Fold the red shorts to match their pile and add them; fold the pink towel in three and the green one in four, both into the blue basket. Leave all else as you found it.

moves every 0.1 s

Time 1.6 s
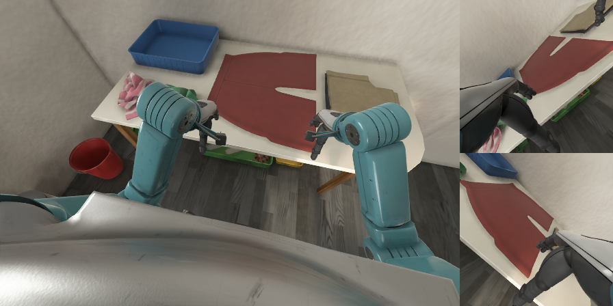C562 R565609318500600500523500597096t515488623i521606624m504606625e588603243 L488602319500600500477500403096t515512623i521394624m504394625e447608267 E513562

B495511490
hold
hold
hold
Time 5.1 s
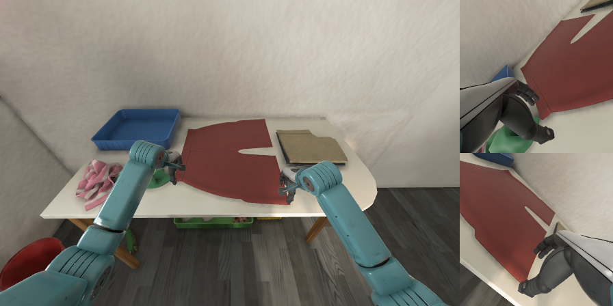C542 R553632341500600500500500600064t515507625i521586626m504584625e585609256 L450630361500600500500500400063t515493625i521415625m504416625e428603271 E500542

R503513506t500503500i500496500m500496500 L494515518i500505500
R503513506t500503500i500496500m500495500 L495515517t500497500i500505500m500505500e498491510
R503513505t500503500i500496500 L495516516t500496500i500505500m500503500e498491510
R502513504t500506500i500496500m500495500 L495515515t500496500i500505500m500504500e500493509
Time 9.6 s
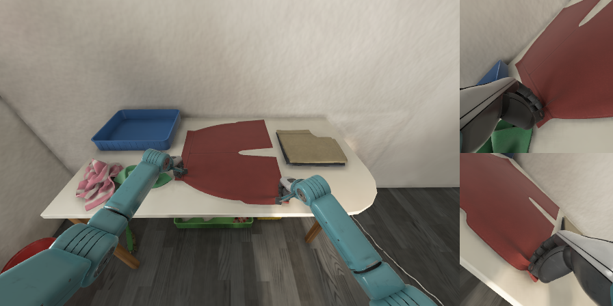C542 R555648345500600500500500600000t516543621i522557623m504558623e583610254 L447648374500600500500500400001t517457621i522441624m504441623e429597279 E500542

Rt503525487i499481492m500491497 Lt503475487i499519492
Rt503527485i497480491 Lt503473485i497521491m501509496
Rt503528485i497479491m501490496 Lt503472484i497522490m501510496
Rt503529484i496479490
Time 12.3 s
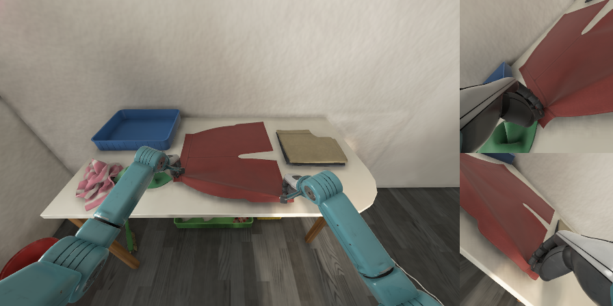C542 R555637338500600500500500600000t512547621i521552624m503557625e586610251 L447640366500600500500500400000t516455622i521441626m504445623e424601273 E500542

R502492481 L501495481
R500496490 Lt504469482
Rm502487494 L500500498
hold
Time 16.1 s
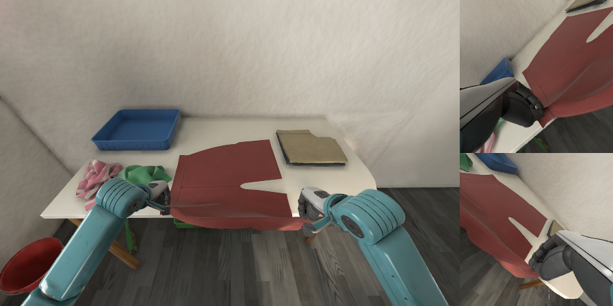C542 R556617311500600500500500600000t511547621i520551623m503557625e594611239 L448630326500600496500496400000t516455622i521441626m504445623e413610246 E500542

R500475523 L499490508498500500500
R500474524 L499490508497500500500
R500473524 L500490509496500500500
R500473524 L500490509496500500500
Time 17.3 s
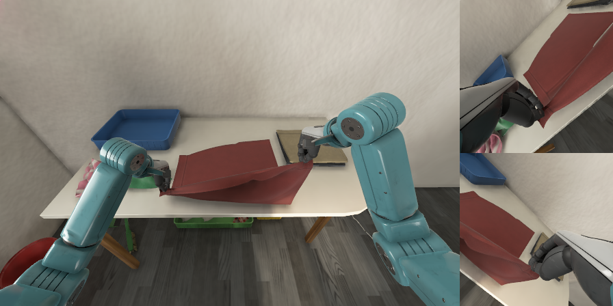C542 R556588336500600500500500600000t511547621i520551623m503557625e589593277 L448619335500598482500482402000t516455622i521441626m504446623e417604265 E500542

hold
R500500500
hold
hold
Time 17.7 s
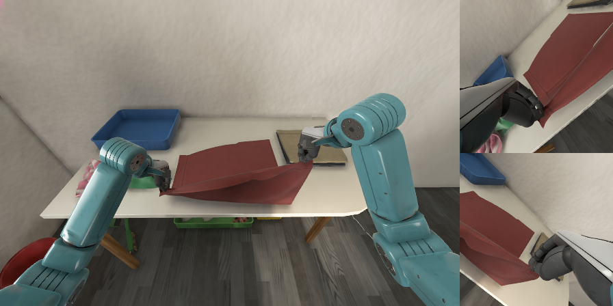C542 R556588336500600500500500600000t511547621i520551623m503557625e589593277 L448619335500598482500482402000t516455622i521441626m504446623e417604265 E500542

hold
hold
hold
hold
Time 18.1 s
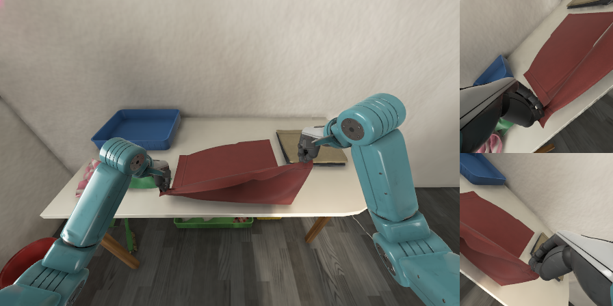C542 R555588336500600500500500600000t511547621i520551623m503557625e589593277 L448619335500598482500482402000t516455622i521441626m504446623e417604265 E500542

hold
hold
hold
hold
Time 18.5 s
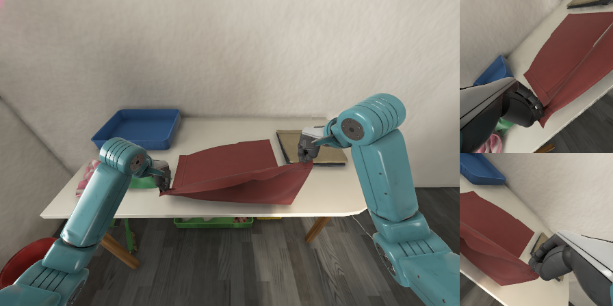C542 R555588336500600500500500600000t511547621i520551623m503557625e589593277 L448619335500598482500482402000t516455622i521441626m504446623e417604265 E500542

B506500500
B518500500
B532500500
B544500500
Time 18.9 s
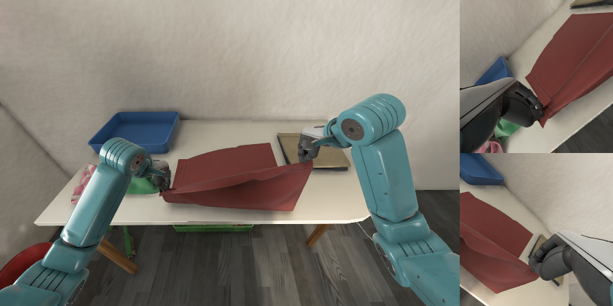C542 R555588336500600501500499600000t511547621i520551623m503557625e589593274 L448619335500598483500483402000t516455622i521441626m504446623e417604263 E500542

B553500500
B558500500
B559500500
B556501500
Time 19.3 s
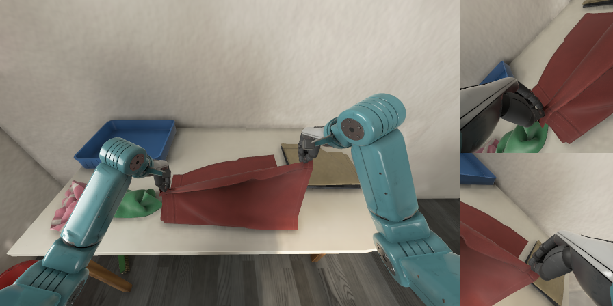C542 R555588336500600500500500600000t511547621i520551623m503557625e589593273 L448620335500598482500482402000t516455622i521441626m504446623e417604262 E500542

B549501500
B539500500
B526500500
B512500500
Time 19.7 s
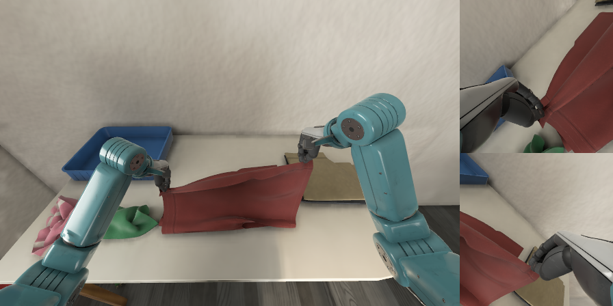C543 R555588336500600500500500600000t511547621i520551623m503557625e589593275 L448620335500598482500482402000t516455622i521441626m504446623e417604264 E500542

hold
hold
hold
hold
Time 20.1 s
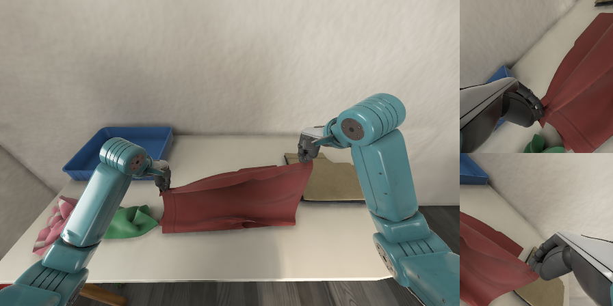C542 R555588336500600500500500600000t511547621i520551623m503557625e589593277 L448619335500598482500482402000t516455622i521441626m504446623e417604265 E500542

hold
hold
hold
R500500500
hold
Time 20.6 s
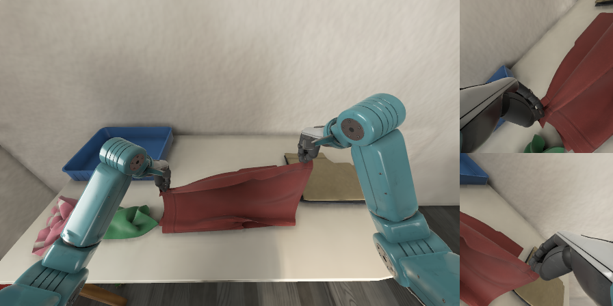C542 R555588336500600500500500600000t511547621i520551623m503557625e589593277 L448619335500598482500482402000t516455622i521441626m504446623e417604265 E500542

hold
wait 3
R500510516499500500500e508494502 L500504506496500500500
R499520532498500500500e506492505 L499508511493500500500
R499525539498500500500e498494507 L499511514491500500500
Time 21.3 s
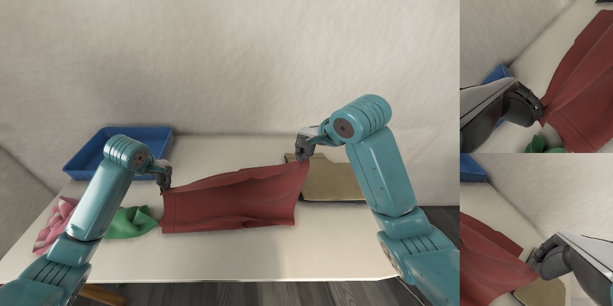C542 R555592343500600499500501600000t511547621i520551623m503557625e590591278 L448621337500597477500477403000t516455622i521441626m504446623e419603268 E500542

R499525537498500500500 L498511514491500500500
R499525534498500500500 L498511512492500500500
R499526533 L499511512492500500500
R499527530499500500500 L499512512491500500500
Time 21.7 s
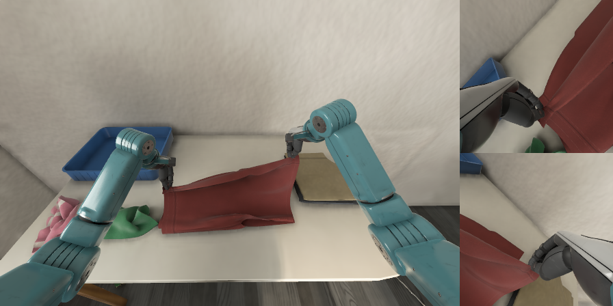C542 R555603357500600495500505600000t511547621i520551623m503557625e587590281 L447626342500594465500465406000t516455622i521441626m504446623e422599275 E500542

R498527528498500500500 L499512511491500500500
R498527525 L499512510492500500500
R499528523500500501500 L499512510493500500500
R499529522500500501500 L499512510493500500500
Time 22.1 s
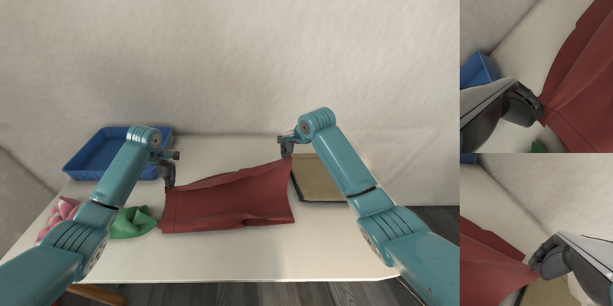C542 R555614368500600492500508600000t511547621i520551623m503557625e582588284 L447631346500588453500453412000t516455622i521441626m504446623e425594281 E500542

R499529521 L500513509493500500500
R499529519500500500500 L499513508492500500500
R499530518 L499513508492500500500
R499531517500500500500 L500513508493500500500
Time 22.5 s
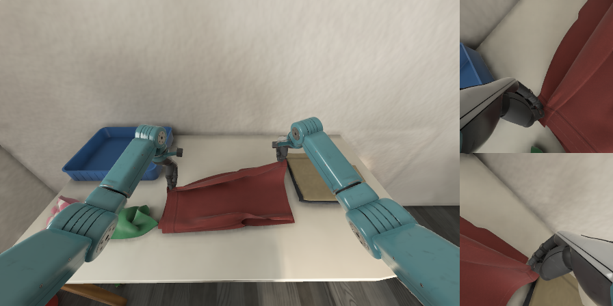C542 R554627376500600491500509600000t511547621i520551623m503557625e576586287 L447636349500582443500443418000t516455622i521441626m504446623e430588287 E500542

R499530515 L499514508493500500500
R499528512500500500500 L499513506493500500500
R499525510 L500512506494500500500
R500520507500500500500 L500509503496500500500
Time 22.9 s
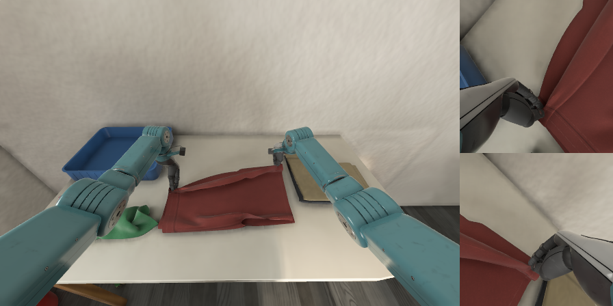C542 R554639381500599490500510599000t511547621i520551623m503557625e570582291 L447641352501576434500434424000t516455622i521441626m504446623e437576295 E500542

R500510503
L499502500
L499501500500500501500
hold
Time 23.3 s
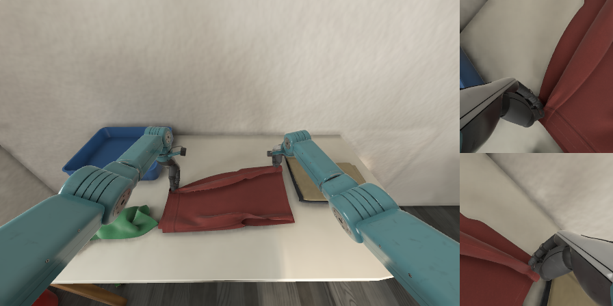C542 R554642382500600490500510600000t511547621i520551623m503557625e568581292 L446643352500574433500433426000t516455622i521441626m504446623e439572297 E500542

hold
hold
R500501500
R500502501t507521490i499486493m502489495 L500501500t503476487i499522490m501506497
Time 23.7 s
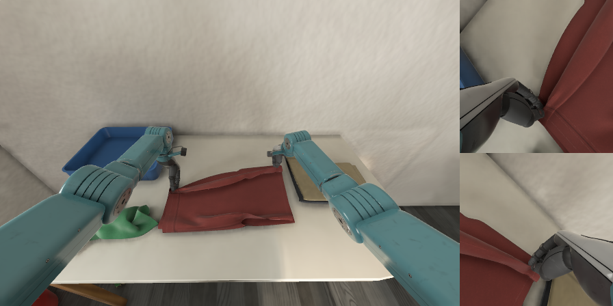C542 R554642382500600490500510600000t511547621i521551623m503557625e568581292 L446643352500574433501433426000t516455622i521441626m504446623e440572297 E500542

R500502501t505503499i500497499m501496498 Lt500494497i500510496m501500500
Rt504490503i500506502m501500500 L500501501t499508502i501502500m500496502
R500501501t504484504i498511502m500504500 Lt499513502i503497500m500492502e507486505
Rt505486504i499508502m500501500 Li501499500m499494502
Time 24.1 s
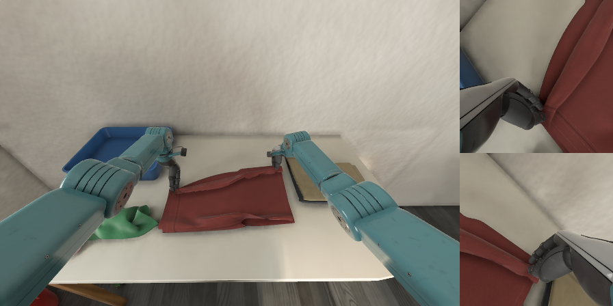C542 R554643382500600490500510600008t515536624i521559625m504559625e567580293 L447643352500574433501433426009t515464624i521440625m504440625e441570298 E500542

R500501501t502488501i499509500m500506500 Lt499512501i501494500m500493501
R500501501t500498500i500501500m500501500 Lt500503500i500498500m500498500
Rt499495500i500505500m500506500 Lt500504500i500494500m500495500
R499499502t499499500i500501500m500502500 L500500501t500501500i500498500m500498500
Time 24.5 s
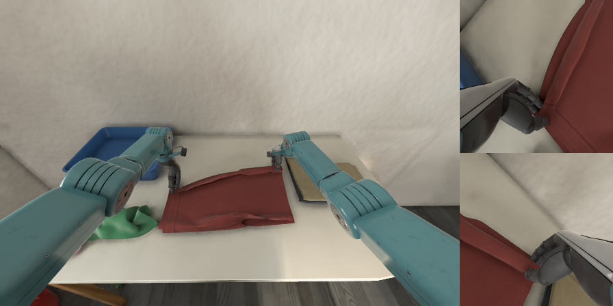C542 R554643383500600490500510600020t515529625i521564626m504564626e566579293 L446643352500574433501433426021t515471624i521435625m504435626e442569299 E500542

R500498502t500494500i500507500m500507500 L500499503502500500500t500506500i500493500m500494500e494509497
R500497503501500500500t500499500i500501500m500501500 L500497505504500500500t500502500i500498500m500498500e487524490
R500496503502500500500t500495500i500506500m500506500 L498496504505500500500t500507500i500493500m500494500e485527488
R500494503503500500500t500499500i500501500m500501500 L498493504506500499500t500502500i500498500m500498500e487520490
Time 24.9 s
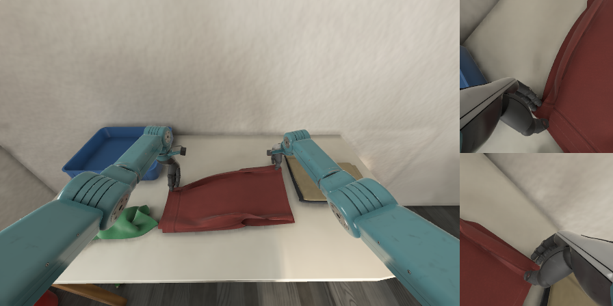C542 R554641384500600492500508600029t515525625i521569626m504569626e567579293 L446642354500578438501438422032t515476624i522430626m504430626e438575296 E500542

R501492502503500500500t500494500i500506500m500506500 L499491503506500500500t500507500i500494500m500493500e489515491
R501492502503500500500t500499500i500501500m500501500 L499490502506500500500t500502500i500499500m500498500e489514491
R501491501503500500500t500494500i500506500m500506500 L498489500507500500500t500507500i500494500m500494500e486519487
R500490500504500500500t500499500i500501500m500501500 L498488499510500500500t500502500i500498500m500499500
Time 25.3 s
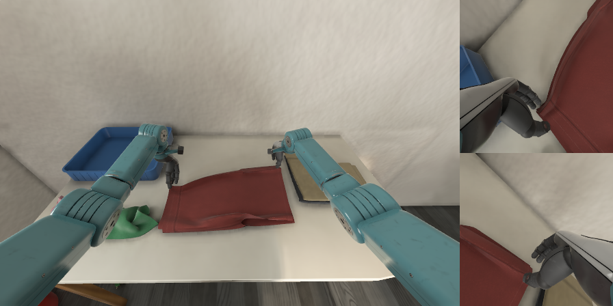C542 R554638385500600497500503600038t515521625i521573626m504573626e569581292 L445637355500585447501447415042t515482624i522425626m504425626e432583291 E500542

R500487498504500500500t500494500i500506500m500506500 L499487497511500500500t501506500i500493500m500494500
R500485497505500500500t500499500i500501500m500501500 L499485496512500500500t501501500i500499500m500498500
R500484497505500500500t500493500i500506500m500506500 L498483495512500500500t500506500i500494500m500494500
R500483496504500500500t500498500i500501500m500501500 L498482495511500500500t500502500i499499500m500499500
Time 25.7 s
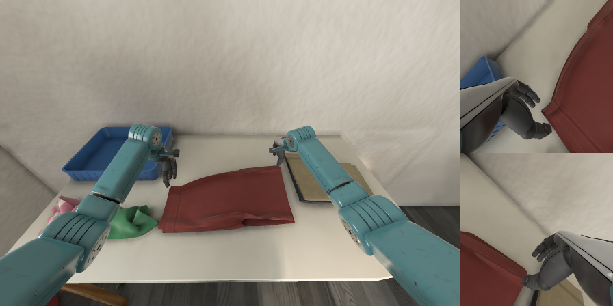C542 R554631384500600504500496600047t515516625i521578626m504578626e573586288 L445631354500593463501463407051t515486624i522420626m504420626e426592283 E500542

R500481496504500500500t500494500i500506500m500506500 L498480494511500500500t500506500i499494500m500495500
R500482496504500500500t500493500i500506500m500506500 L499481493510500500500i500496500
R500488497503500500500 L500488495506500500500
hold
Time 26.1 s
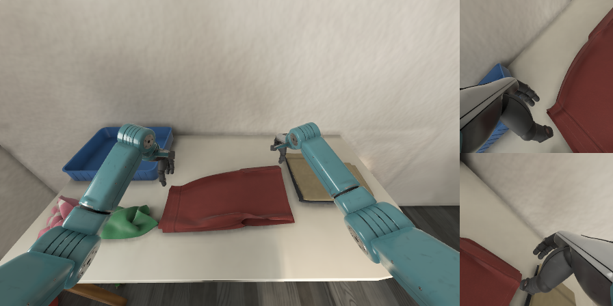C542 R554625383500600509500491600059t515510625i521584626m504584626e576588286 L444625353500597474501474403059t515490624i521416626m504416626e421596278 E500542

hold
hold
hold
B499498503
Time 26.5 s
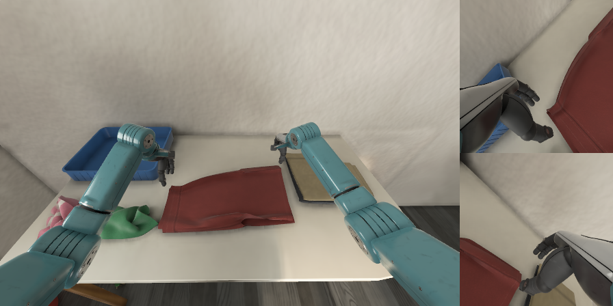C542 R554625383500600509500491600060t515509625i521584626m504584626e576588286 L445625353500596474501474404060t515490624i521416626m504416626e421596278 E500542

B498493512
B497487525
B495480538
B494473550
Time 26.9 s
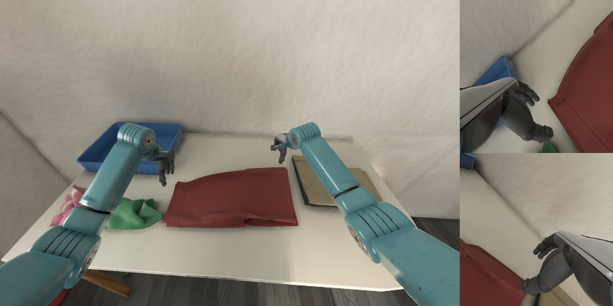C542 R554625383500600509500491600060t515509625i521584626m504584626e577588285 L445625353500596474501474404060t515490624i521416626m504416626e421596280 E500542

B494467559
B493463566
B493461571
B493460573
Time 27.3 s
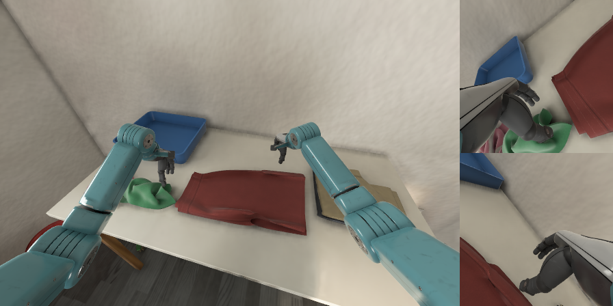C542 R554625383500600509500491600060t515509625i521584626m504584626e576588284 L444625353500596474501474404060t515490624i521416626m504416626e421596281 E500542

B493460573
B493462571
B493464566
B494468559
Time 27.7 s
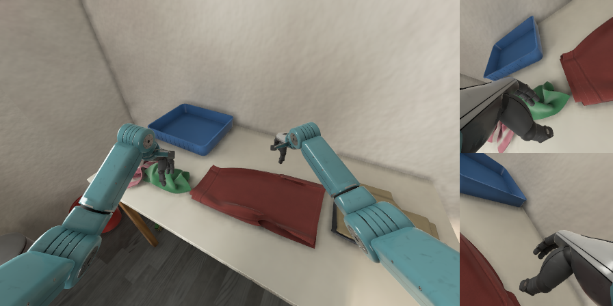C542 R554625383500600509500491600060t515509625i521584626m504584626e576588285 L444625353500596474501474404060t515490624i521416626m504416626e421596280 E500542

B495473550
B496479539
B497486527
B498493513
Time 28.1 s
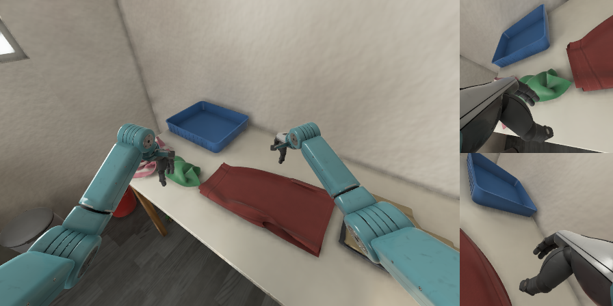C542 R554625383500600509500491600060t515509625i521584626m504584626e576588286 L444625353500596474501474404060t515490624i521416626m504416626e421596278 E500542

L499500500
hold
hold
hold
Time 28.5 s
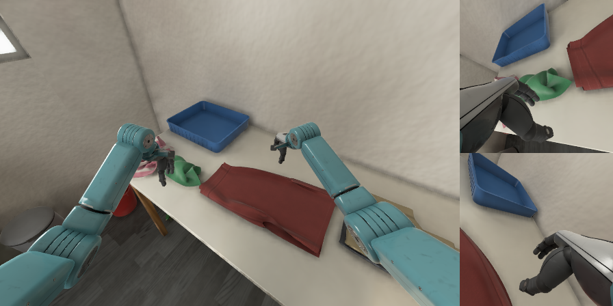C542 R554625383500600509500491600060t515509625i521584626m504584626e576588286 L444625353500596474501474404060t515490624i521416626m504416626e421596278 E500542

R500500499500499500500t500499500i500501500m500501500 L503500499
R501500497499495500500 L519500493502496500500t500502500i500499500m500498500
R503501494498491500500t501498500i500503500m500503500 L537500486505493501500i500498500
R504501492498488499500 L546500483506491502500t500502500i500498500m500497500
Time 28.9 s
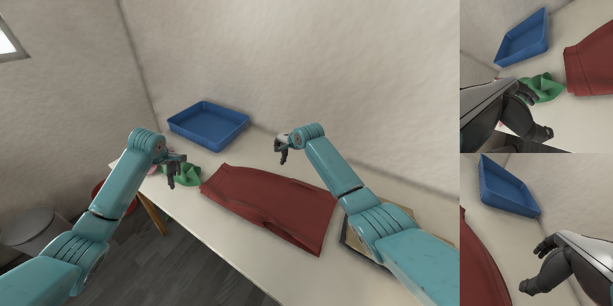C542 R555625381500600507491493599064t515508625i521586626m504586626e578588285 L455625349501598478507478403063t515492624i521415626m504415626e425599276 E500542

R502502492498488499500t500497500i500503500m500503500 L546501483506491501500t500502500i500498500e516509494
R502502493498488500500 L544502484506491501500t500502500i500498500m500498500e509503498
R501503493498488500500t500497500i500502500m500502500 L543502484506492501500t500503500i500497500m500498500e506499503
R502503492498488500500 L543501485506492501500m500498500e509497507
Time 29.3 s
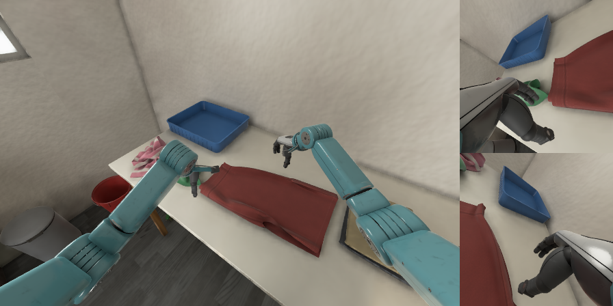C542 R556626378500600504473496596069t515505625i521589626m504589626e582588284 L473626342501599487520487403068t515494624i521412626m504412626e430601275 E500542

R502504492498488500500t500498500i500502500m500502500 L542502485505491501500t500503500i500498500m500497500e517499505
R501504493498488500500 L541503486505491501500i500498500e526502501
R501505493498488499500t500497500i500503500m500503500 L541503486506491501500t500503500i500497500m500497500e531504498
R501504493498488499500 L539503487506491501500
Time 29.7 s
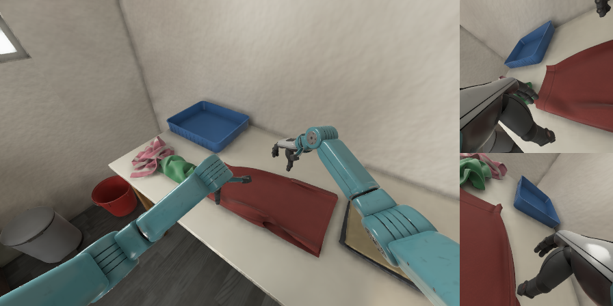C542 R556628375500600502456498590074t515503625i521591626m504591626e584588284 L491627337500600496533496406074t515497624i521409626m504409626e440601276 E500542

R501504493498488500500 L538504487505492501500t500502500
R500505493499488500500 L538505488503491500500e531495502
R500506492499487500500t500499500i500501500m500501500 L537506489501490500500t500501500i500499500m500499500e528488509
R500507492499487500500 L536507490500490500500e528485511
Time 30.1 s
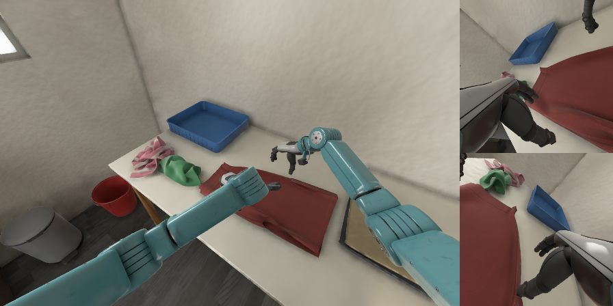C542 R556630371500600500441500580077t515501625i521592626m504592626e586587284 L506629332500600500546500411076t515499624i521408626m504408626e453599277 E500542

R500508493500487500500t500499500i500502500m500502500 L535509490500491500500t500501500i500498500m500498500e529485509
R499509493500487500500 L534510491500490500500t500501500e530484506
R499510492500487500500t500499500 L533511491500490500500t500502500e532482504
R498510493500487500500 L532512491500490500500e533481502
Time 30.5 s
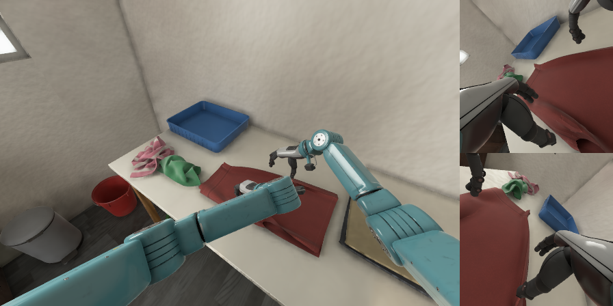C542 R556634368500600500426500568079t515500625i521594626m504594626e586587284 L521634328499600500558500419080t515500624i521406626m504406626e466592279 E500542

R499510494500488500500 L529512492500491499500e532481499
R499506496500493500500 L518507495500494499500e520487498
hold
L500500500
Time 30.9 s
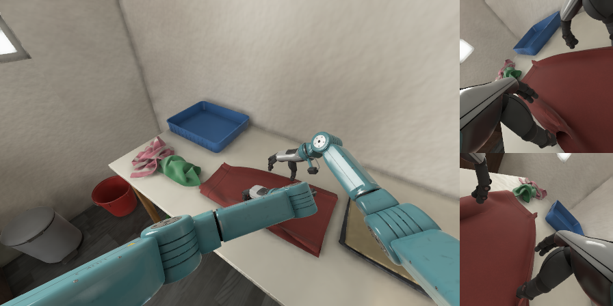C542 R556636367500600500421500561080t515500625i521594626m504594626e585587284 L527636326500600500564500423080t515501624i521406626m504406626e475587279 E500542

hold
hold
R499510499 L503511505500504500500e501498502
R498520499 L505520510500507500500e503495503
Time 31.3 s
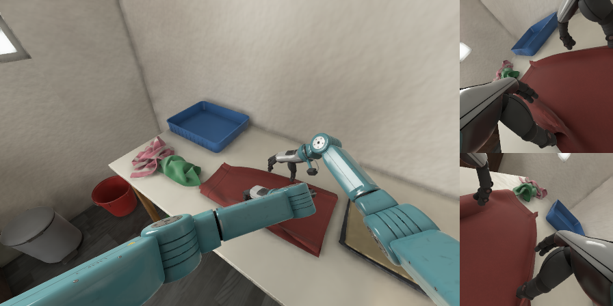C542 R555639367500600500421500561080t515500625i521594626m504594626e585587284 L528639328500600500561500421080t515501624i521406626m504406626e476587279 E500542

R497522499 L505521511500508500500e502494504
R498517499500499500500 L505517508500508500500e500495504
R499513499 L502512504e500497503
R500509500 L501509501500502499500e500498501
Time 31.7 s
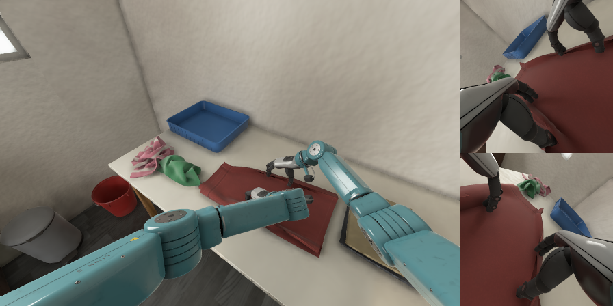C542 R555646366500600500420500560080t515500625i521594626m504594626e583588284 L529646330500600500554500416080t515501624i521406626m504406626e477584280 E500542

R500506500 L500506500e500498501
R500505500 L500505500e500498501
R499504500t500499500i500501500 L500504500
R500503500t500504500i500498500m500498499 L500503500
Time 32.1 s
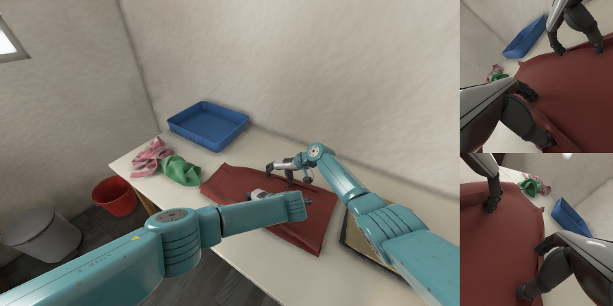C542 R555647366500600501420500560080t515499625i521594626m504593626e582588285 L529647330500600500554500416080t515501624i521406626m504406626e477584281 E500542

Rt501510501i500494501m500497500
Rt501513501i500492501m500496500
Rt500508500i500494500 Lm501499499
Rt500502500i500498500 Li499499499
Rt500499499i500500499
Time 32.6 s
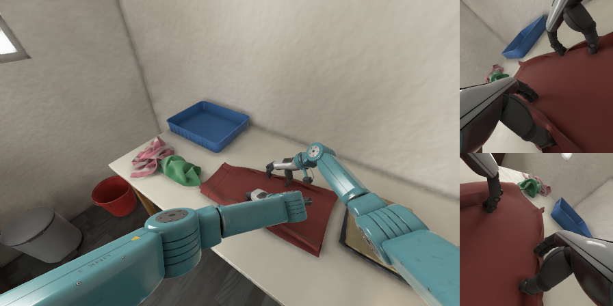C542 R555647366500600501420499560067t515508625i521589626m504590625e582588285 L529648330500600500554500416080t515501624i521406626m504406625e477584281 E500542

Rm500498500
Rt500498500 Lm500499501
Rt500498500m500499500 L500497499500501500500
Rt500497500i500501500 L499489498500503500500t501499500
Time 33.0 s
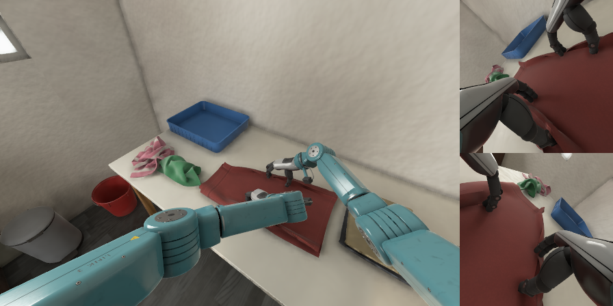C542 R554647366500600501420499560068t515506625i521589625m504589625e582588284 L529647330500600501553500415081t515501624i521405625m504405625e476584281 E500542

Rt500501500i500498500m500499500 L499483498499504500500
Rt500508500i500494500m500497500 L499482498499505500500
Rt501520498i499486499m500493499 L499485497500505500500i501500501m500501500e489494510
Rt502534494i499477498m500487499 L498490497500505500500e490495509
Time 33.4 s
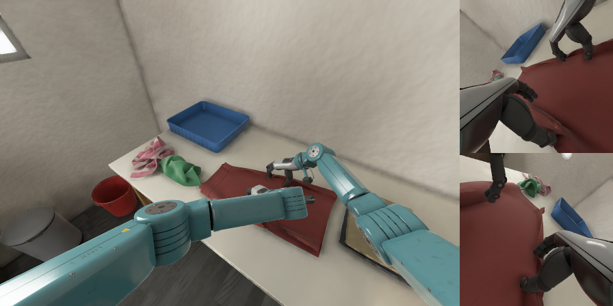C542 R555648366500600501420500560051t516518624i521581625m504585625e582588285 L529640329500600500547500412080t516500624i521405625m504405625e471583285 E500542

Rt503539489i499473495m500483497 L498494497500507500500t500501500e489499507
Rt502526492i500479496m500484498 L498497497500512501500i500501500
R500501500t501510497i500491498m501490499 L498499496500516501500t499500500
Rt499490504i500505502m500500501 L498499496499517500500
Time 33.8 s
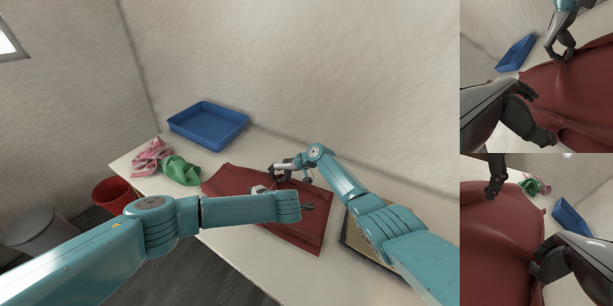C542 R555648366500600500420500560006t518544618i520561622m504568623e582588284 L528639327500600500530500405080t515501624i521406626m504406625e465583287 E500542

Rt498478506i501512503m500505502 L497499496499517500500t500499500
Rt497475506i501514503m500507502 L497500496500517500500
Rt498485503i501509502m500502502 L498500496500517500500i500501500m500501500
Rt499492501i500505501 L498500497500517499500
